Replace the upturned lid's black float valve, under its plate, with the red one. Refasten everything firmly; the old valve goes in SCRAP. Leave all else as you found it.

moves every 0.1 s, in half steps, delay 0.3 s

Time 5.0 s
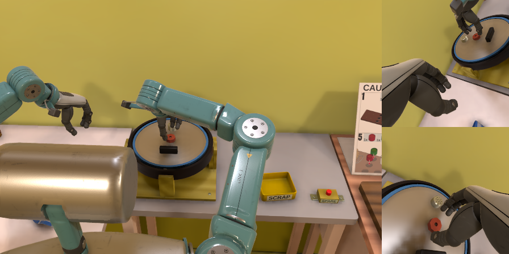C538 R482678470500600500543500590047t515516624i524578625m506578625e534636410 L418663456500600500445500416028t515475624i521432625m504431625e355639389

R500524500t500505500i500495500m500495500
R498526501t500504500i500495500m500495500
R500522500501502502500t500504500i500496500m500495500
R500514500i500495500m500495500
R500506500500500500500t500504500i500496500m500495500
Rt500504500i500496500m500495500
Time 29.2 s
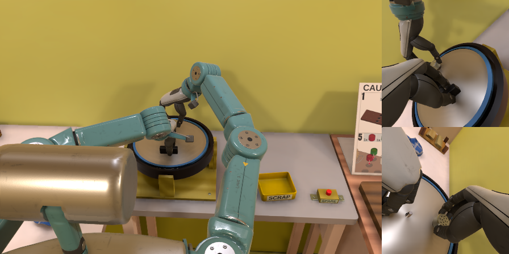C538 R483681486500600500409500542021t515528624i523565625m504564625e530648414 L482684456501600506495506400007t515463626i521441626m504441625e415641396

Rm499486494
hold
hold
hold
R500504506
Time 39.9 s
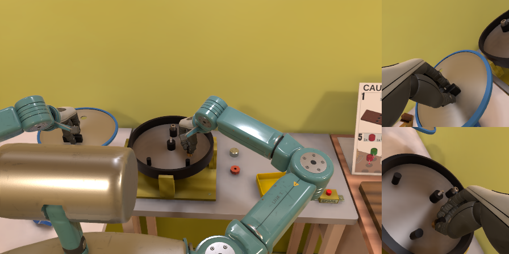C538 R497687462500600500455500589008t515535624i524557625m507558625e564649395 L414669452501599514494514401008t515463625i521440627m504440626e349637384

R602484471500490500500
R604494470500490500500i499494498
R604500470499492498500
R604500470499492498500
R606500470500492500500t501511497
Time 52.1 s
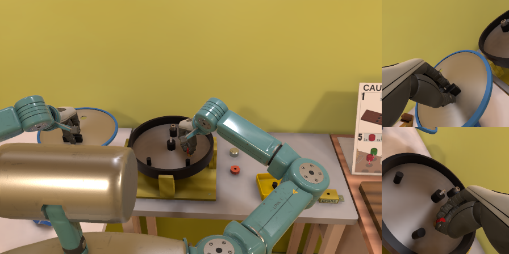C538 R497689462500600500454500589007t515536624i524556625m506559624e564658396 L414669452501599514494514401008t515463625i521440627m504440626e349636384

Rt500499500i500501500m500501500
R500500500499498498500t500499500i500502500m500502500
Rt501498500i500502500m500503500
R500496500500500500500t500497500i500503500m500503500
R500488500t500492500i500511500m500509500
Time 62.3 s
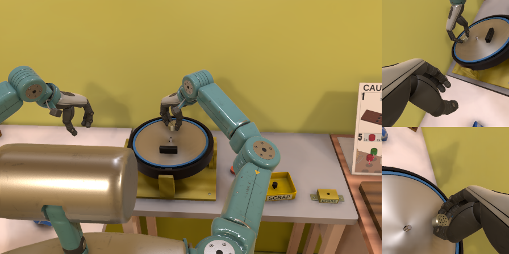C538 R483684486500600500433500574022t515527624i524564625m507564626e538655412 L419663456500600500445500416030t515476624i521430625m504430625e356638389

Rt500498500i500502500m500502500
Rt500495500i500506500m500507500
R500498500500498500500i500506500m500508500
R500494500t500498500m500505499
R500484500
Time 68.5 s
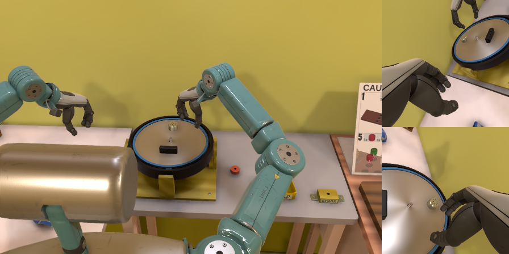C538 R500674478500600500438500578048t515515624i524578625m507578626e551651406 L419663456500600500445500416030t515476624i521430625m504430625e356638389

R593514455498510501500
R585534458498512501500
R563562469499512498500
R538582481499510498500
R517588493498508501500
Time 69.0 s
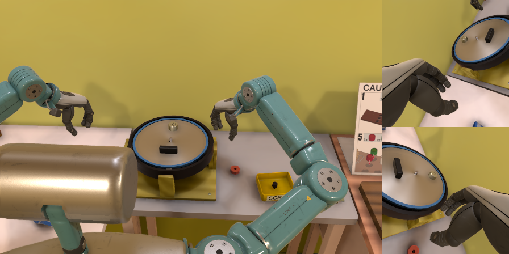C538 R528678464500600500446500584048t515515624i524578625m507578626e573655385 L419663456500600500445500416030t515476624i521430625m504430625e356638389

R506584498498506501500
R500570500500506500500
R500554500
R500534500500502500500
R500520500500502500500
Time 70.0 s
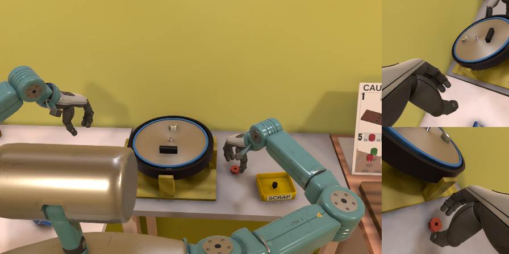C538 R533705462500600500454500589048t515515624i524578625m507578626e578661377 L419663456500600500445500416030t515476624i521430625m504430625e356638389

R498516501500506500500
R498524501i500495500m500494500
R501526502500504500500t500504500i500496500m500494500
R501522502t500504500i500496500m500494500
R500514500t500504500i500496500m500494500
R500506500t500505500i500496500m500494500
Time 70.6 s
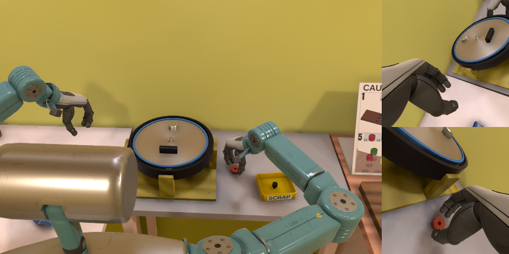C538 R533708462500600500456500590037t515520624i524573625m507572626e578662377 L419663456500600500445500416030t515476624i521430625m504430625e356638389

Rt500505500i500496500m500494500
Rt500500499i500496500m500499499
Rt500499500i500496500
Ri500496500
Ri500495500
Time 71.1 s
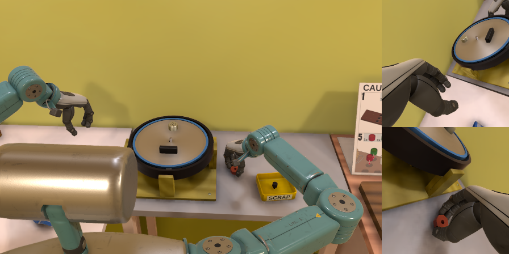C538 R533711462500600500457500590026t515525625i524566625m507565626e578663377 L419663456500600500445500416030t515476624i521430625m504430625e356638389

Rt500502500i500499500
Rt500508498i500499499m500498499
Rt501510498i499498499m500497499
R500488500502498499500
R500472500502494499500t501508499i499496499m500496499e501488502
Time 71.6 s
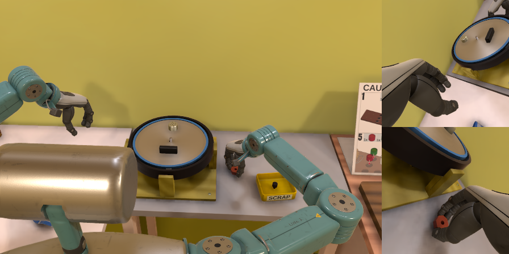C538 R533711462500600500457500590025t515524625i524563625m507565625e578663377 L419663456500600500445500416030t515476624i521430625m504430625e356638389

R500444500500488500500t500510498i499495498m499495498e499480504
R500420500498484501500i499494498m499494498
R497404499500480500500t500512497i499494498m500494498
R496400499500478500500m500494498
R488408502500480500500
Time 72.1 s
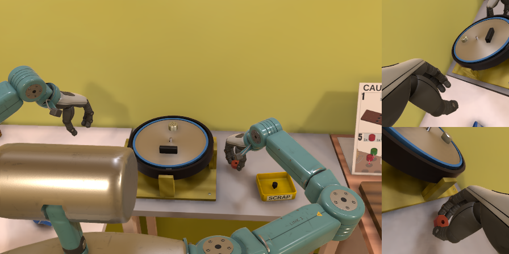C538 R533700462500600500450500587023t515526624i523563625m506565625e577660378 L419663456500600500445500416030t515476624i521430625m504430625e356638389

R476424504500480500500t501512497i499494499
R464444505500476500500t501513497m500493498
R454462507499472498500i499493498
R442478510499468498500
R430488512500466500500e462490544
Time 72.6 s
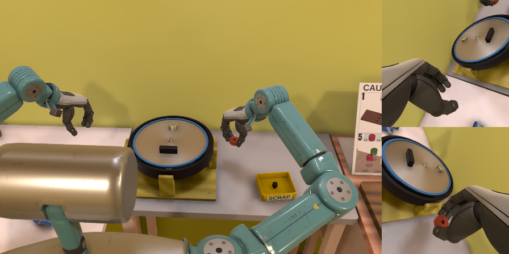C538 R529679463500600500435500576023t515526624i523563625m506565625e574656383 L419663456500600500445500416030t515476624i521430625m504430625e356638389

R420496511500466500500t500514496
R416500513500466500500
R414500513500466500500
R414500513500466500500t501515496i499493498m499492497
R418500512501468502500
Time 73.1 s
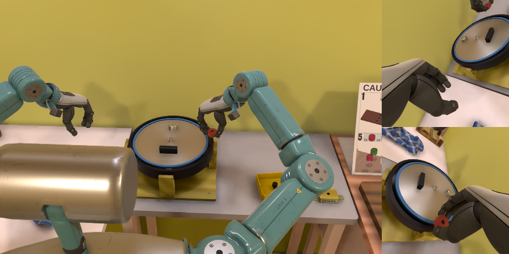C538 R511674465501600500415500553022t515526624i523562625m507564625e564653395 L419663456500600500445500416030t515476624i521430625m504430625e356638389

R423500510500470500500t501516496
R438502510500474500500m500492497
R452504507500476500500
R464512505500480500500
R472522505502484499500
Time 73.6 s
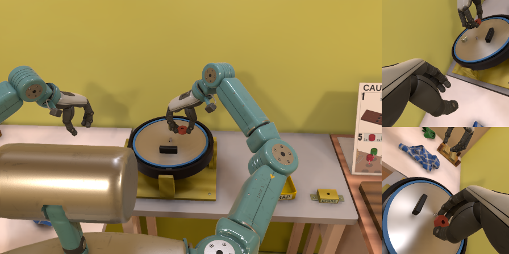C538 R489674468501600500403501525022t515526624i524562625m506564625e547653408 L419663456500600500445500416030t515476624i521430625m504430625e356638389

R484524503502488499500
R496518501500492500500e496502501
R500510500
hold
hold
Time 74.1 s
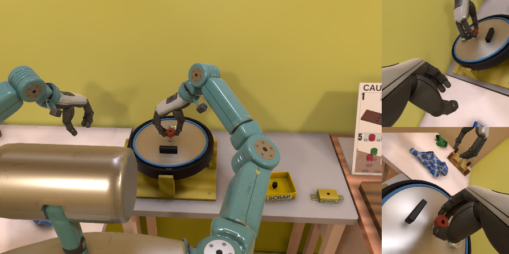C538 R482679470501600500400501509022t515526624i524562625m506564625e537654412 L419663456500600500445500416030t515476624i521430625m504430625e356638389

R500504500
R500508500499500503500
R500512500
R502512499
R502512499
R500508500500504500500
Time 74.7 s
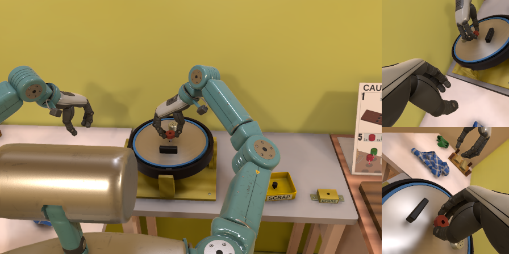C538 R482680470500600500400500509022t515526624i524562625m506564625e538654412 L419663456500600500445500416030t515476624i521430625m504430625e356638389

R498504501500522500500
R500500500500544500500
R500500500500562500500
R500500500500566500500
R500500500500542500500
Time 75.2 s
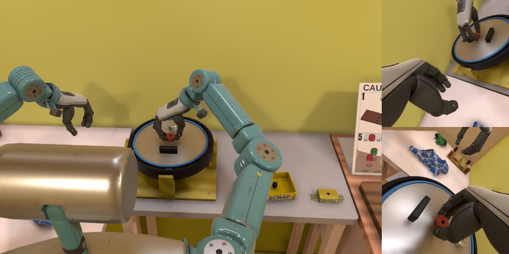C538 R482683470499600500401500515022t515526624i524562625m506564625e540656411 L419663456500600500445500416030t515476624i521430625m504430625e356638389

R500500500500516500500
hold
hold
Rt501511497i499495498m500493497
Rt500504499i500498499m500498499
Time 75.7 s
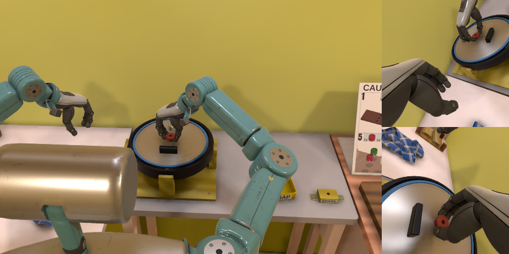C538 R482683470500600500416500554022t515526624i524562625m506564625e548656407 L419663456500600500445500416030t515476624i521430625m504430625e356638389

Rt500499500i500501500m500501500
R500500500t500499500i500501500m500501500
R497502503t500498500i500502500m500502500
R489502506t500498500i500502500m500502500e491492505
R478502503t500495500i500507500m500506500
R466500498t500495500i500509500m500507500
R464502499t501496500m500506500
R467502502
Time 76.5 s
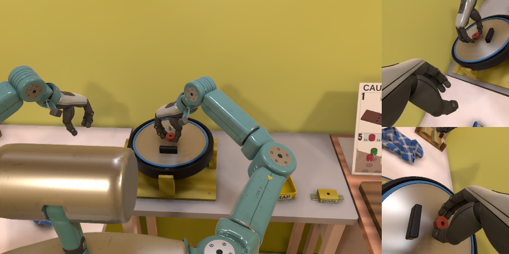C538 R480683471500600500416500554031t514520624i524565625m506568625e547656408 L419663456500600500445500416030t515476624i521430625m504430625e356638389

R475502512t501505499i500502500
R482502523t500507499
R493502530t498509499
R504500532t494509499
R517502528t491506500
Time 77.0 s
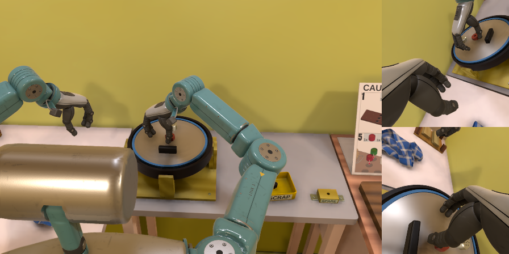C538 R472683472500600500416500554047t520512624i524574625m506574625e540655411 L419663456500600500445500416030t515476624i521430625m504430625e356638389

R526504521500498500500t491501500
R530504509t492497501
R533504498t494492501
R530504488t497489502
R522504478t500488501
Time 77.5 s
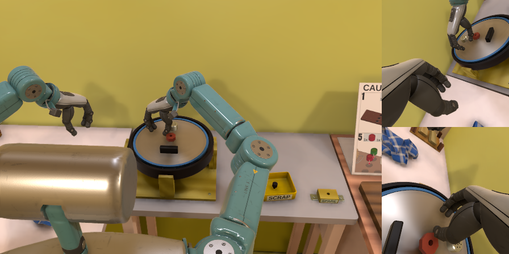C538 R474683478500600500416500554032t515527623i524574625m506574625e537654412 L419663456500600500445500416030t515476624i521430625m504430625e356638389

R510502472t503490501
R498502469t506492501
R488500475t509496501
R479500481t508499501
R472500492t507503500e489492506
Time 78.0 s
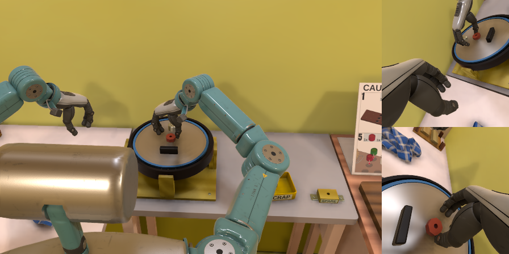C538 R479683473500600500416500554044t508515624i524574625m506574625e543656410 L419663456500600500445500416030t515476624i521430625m504430625e356638389

R471500501t505505500
R475500512t503508500
R482502523t500509500
R492502528t499509499
R504500530t496508499
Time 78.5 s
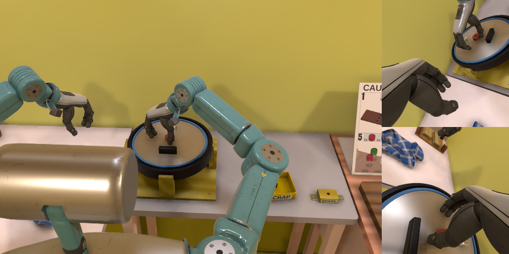C538 R473683471500600500416500554049t518510625i524574625m506574625e543655410 L419663456500600500445500416030t515476624i521430625m504430625e356638389

R517502528t493505499
R526504521t492502500
R532504508t492497500
R533504498t493493501
R531504486t495489501
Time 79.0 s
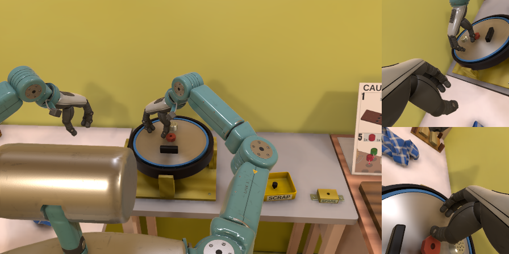C538 R473683477499600500416500554034t520525623i524574625m506574625e537655412 L419663456500600500446500416030t515476624i521430625m504430625e356638389

R524504477t498487502
R510502472t502487502
R498502469t506489501
R487502473t508494501
R479502481t508498500
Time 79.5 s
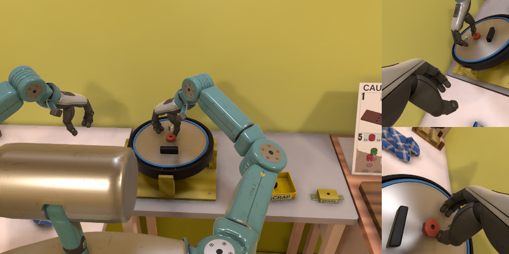C538 R480684475500600500416500554039t507520623i524574625m506574625e542655410 L419663456500600500445500416030t515476624i521430625m504430625e356638389

R474500492t507502500
R471500501t506505500
R475500512t503507500
R482500523t500509500
R492500528t498509500
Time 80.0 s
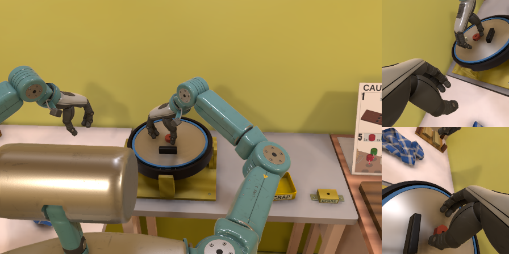C538 R475684470500600500416500554051t516509624i524574625m506574625e544656409 L419663456500600500445500416030t515476624i521430625m504430625e356638389

R503500528t496509500e485490505
R507502523t493507500
Rt491503499
Rt492500499
Rt493497500
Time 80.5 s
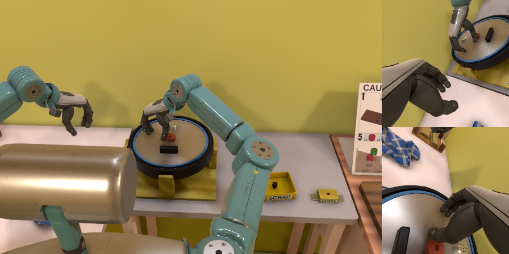C538 R471684476500600500416500554038t520522624i524574625m506574625e537655412 L419663456500600500446500416030t515476624i521430625m504430625e356638389

Rt495495500
Rt496494501
R507502502t497493501
R517502507t498492501
R530502514t499491500
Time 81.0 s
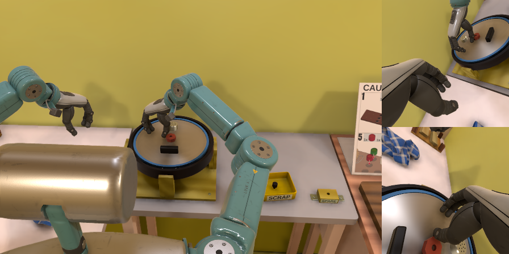C538 R472684476500600500416500554035t514524624i524574625m506574625e537655412 L419663456500600500445500416030t515476624i521430625m504430625e356638389

R539502509t499489500
R539504496t500487501
R527502481t502488501
R517500474t504491501
R505500471t505495500
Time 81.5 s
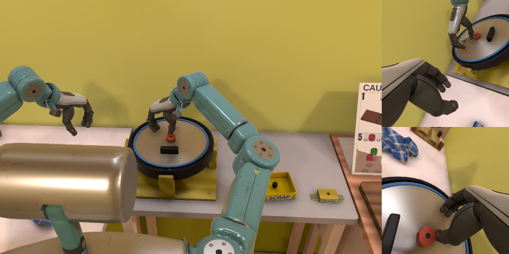C538 R477684478500600500416500554039t511520624i524574625m506574625e538655412 L419663456500600500445500416030t515476624i521430625m504430625e356638389

R495500472t505499500
R492500482t503503500
Rt501506500
Rt500508500
Rt500508500
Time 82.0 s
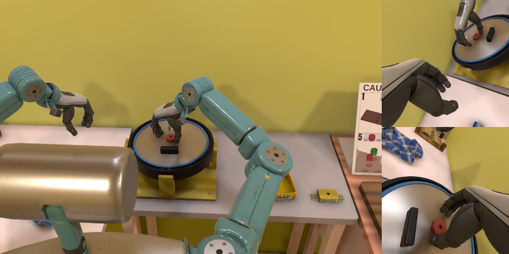C538 R479684471500600500416500554049t515510624i524574625m506574625e545656409 L419663456500600500445500416030t515476624i521430625m504430625e356638389

Rt500508500
R496500501t500507499
R493500498502500499500
R489500497t500507499
R486500496t500508499
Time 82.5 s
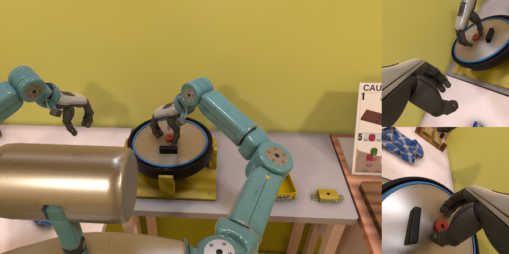C538 R479684471500600500416500554044t515515625i524574625m506574625e545656409 L419663456500600500445500416030t515476624i521430625m504430625e356638389

R486500496500500500500
R485500501t500509499
R486498502
R487498504t499509499
R487498504
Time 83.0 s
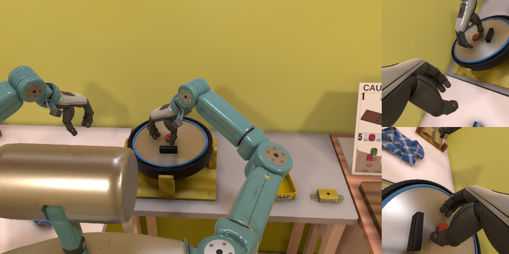C538 R476684470500600500416500554043t516516624i524574625m506574625e544656409 L419663456500600500445500416030t515476624i521430625m504430625e356638389

R490498508t497506499
R490500509t496505500
R492500509t496501500
R493500511t495500500
R495500512t495499500
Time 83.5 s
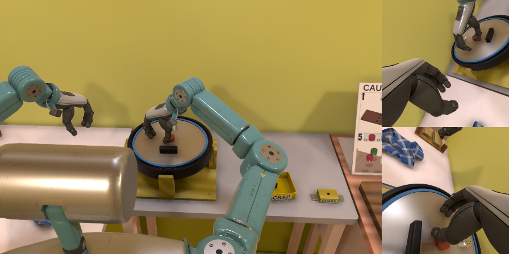C538 R473684470500600500416500554037t518523624i524574625m506574625e542656410 L419663456500600500445500416030t515476624i521430625m504430625e356638389

R498500513t495497500
R499500515t495496500
R501500515t495496500
R502500514t496496500
R504502513t496495500
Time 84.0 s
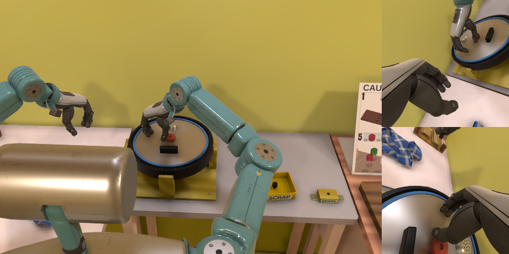C538 R471684473500600500416500554037t515523624i524574625m506574625e539656411 L419663456500600500445500416030t515476624i521430625m504430625e356638389

R506502513t496494500
R509502510t497494500
R511502509t497493500
R514502510t497492500
R515502508
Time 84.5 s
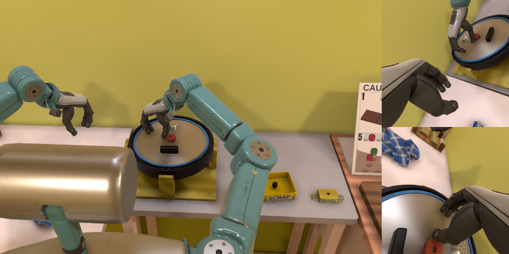C538 R471684476500600500416500554038t514522624i524574625m506574625e537655412 L419663456500600500445500416030t515476624i521430625m504430625e356638389

R515502506t498490501
R516502503t500490501
R515502501t501489501
R516504499
R516504497t503492500
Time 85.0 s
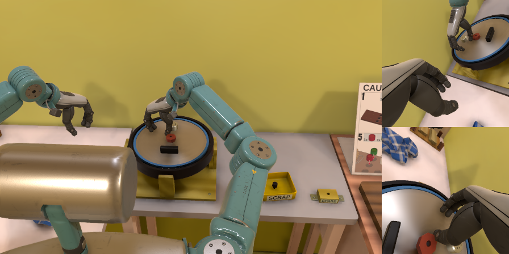C538 R473684478500600501416500554039t512521624i524574625m506574625e536655412 L419663456500600500445500416030t515476624i521430625m504430625e356638389

R513502496
R512502492t504493500
R511502490t505494501e517496494
R511502490
R511502488t505493501
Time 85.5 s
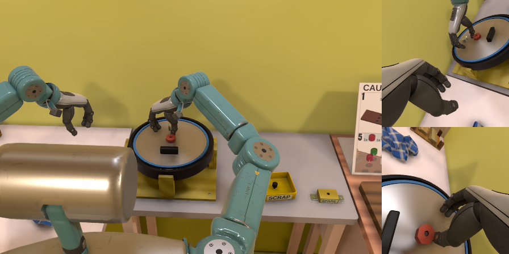C538 R477684478500600501416500554043t512516624i524574625m506574625e538655412 L419663456500600500445500416030t515476624i521430625m504430625e356638389

R510502484t506492501
R500500500500500500500t506490501
Rt507489501
Rt507490500
hold
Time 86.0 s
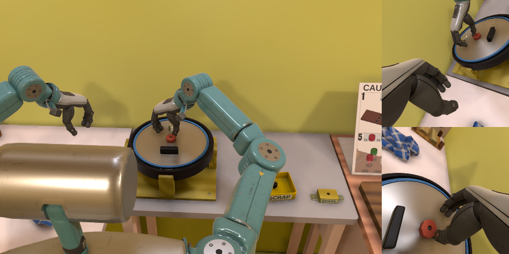C538 R479684477500600501416500554039t512521624i524574625m506574625e541655411 L419663456500600500445500416030t515476624i521430625m504430625e356638389

hold
Rt506493500
hold
R506502498496502499500t506494500
R513504502
R515502495498492501500
R517502480498480501500
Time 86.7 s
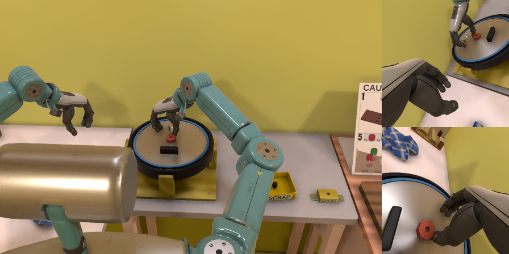C538 R478684478500600501415499553043t515517624i524574625m506574625e540655411 L419663456500600500445500416030t515476624i521430625m504430625e356638389

R513500468498472501500t499501500
R505500465500472500500t496507500
R498500469500478500500t495507500
R497500478500486500500t497506500
R500500487500492500500
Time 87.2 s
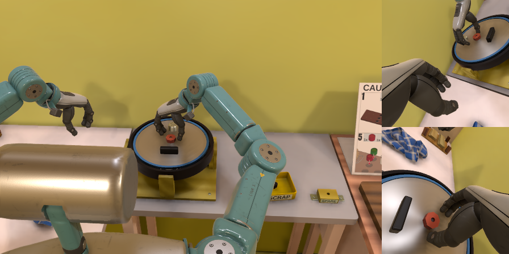C538 R482684474500600499408500540047t519512624i524574625m506574625e543656410 L419663456500600500445500416030t515476624i521430625m504430625e356638389

hold
hold
hold
R498500501
hold
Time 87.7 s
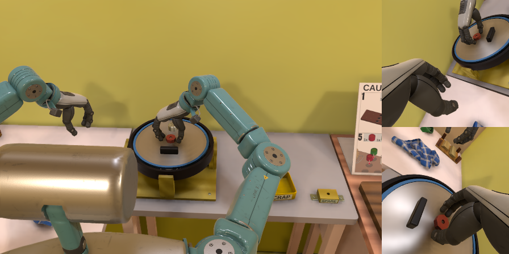C538 R482684470500600500405500531040t516519624i524574625m506574625e544657409 L419663456500600500445500416030t515476624i521430625m504430625e356638389

R498500501
R498500501
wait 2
R503500501500508500500t500503500i500497500m500497500
R504498501500514500500t500504500i500496500m500495500
Rt500504500i500496500m500495500
R502500499t499504500i500496500m500495500
